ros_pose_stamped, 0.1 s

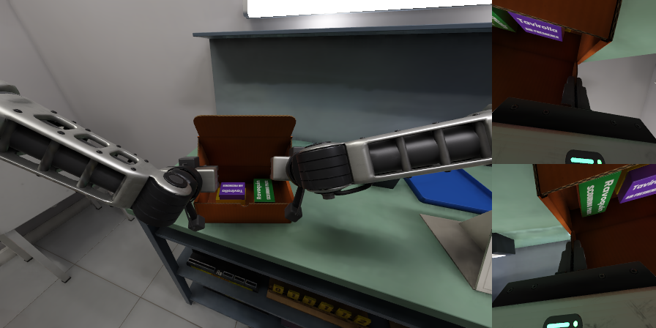R 483 -99 990, 80 0 -60, 1 100 2, 2. L 479 128 990, 91 3 -42, -3 100 -1, 2. Base. Head 1 34. Camera 128 2 1249, 83 2 -56, 3 -100 0
right_pose: {position: {x: 0.4830, y: -0.0988, z: 0.9898}, orientation: {x: 0.006, y: 0.896, z: 0.006, w: 0.444}}
right_gripper: {position: 0.0023}
left_pose: {position: {x: 0.4787, y: 0.1278, z: 0.9895}, orientation: {x: -0.017, y: 0.844, z: 0.005, w: 0.537}}
left_gripper: {position: 0.0020}
base: {forward: 0.0000, left: 0.0000, turn_left: 0.000}
head: {pan: 0.026, tilt: 0.599}

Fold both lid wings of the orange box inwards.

right_pose: {position: {x: 0.4796, y: -0.0988, z: 0.9843}, orientation: {x: 0.005, y: 0.884, z: 0.003, w: 0.468}}
right_gripper: {position: 0.0001}
left_pose: {position: {x: 0.4755, y: 0.1268, z: 0.9840}, orientation: {x: -0.013, y: 0.829, z: 0.003, w: 0.559}}
left_gripper: {position: 0.0000}
head: {pan: 0.024, tilt: 0.599}
